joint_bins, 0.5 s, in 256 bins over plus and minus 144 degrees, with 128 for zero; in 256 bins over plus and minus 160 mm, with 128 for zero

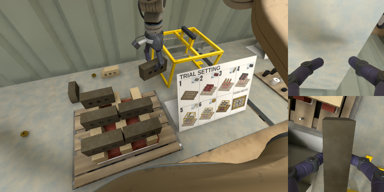R joints 118 2 -130 61 -73 42 129, 484 -193 263, -2 -6 -100, 96 26 -3, 33, tips 0 -25 145, 0 25 146. L joints 91 63 -124 55 -37 12 18, 477 642 92, 40 10 -91, -24 97 0, 41, tips 0 29 146, 0 -29 147. Torso joints 600. Base. Camera 89 -20 611, 57 -19 -80, -31 -95 0

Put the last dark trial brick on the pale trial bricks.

133 127 127 135 134 129 110 37 128 128 128 128 128 128 128 128 128 128 128 128 128 84 128 128 128 128 128 128 127 128 128 128
